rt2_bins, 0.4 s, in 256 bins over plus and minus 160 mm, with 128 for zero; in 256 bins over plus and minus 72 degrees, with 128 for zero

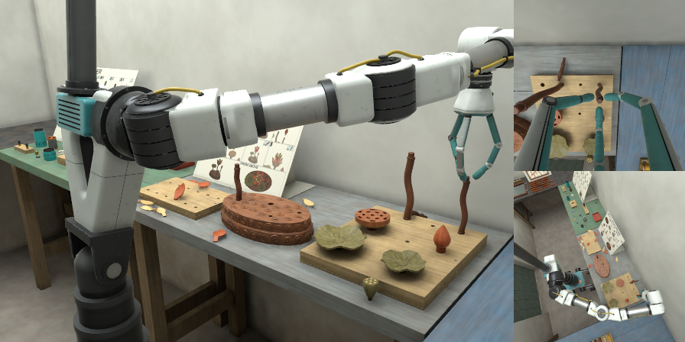R 721 -445 182, 0 0 -100, -44 -90 0, 24, tips 0 -18 200, 16 9 199, -16 9 199. Base. Camera -327 -885 543, 63 71 -31, 74 -67 -4

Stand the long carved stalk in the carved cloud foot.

0 128 128 126 128 128 128 222 128 129 128 128 128 128 128 128 128 128 128 128
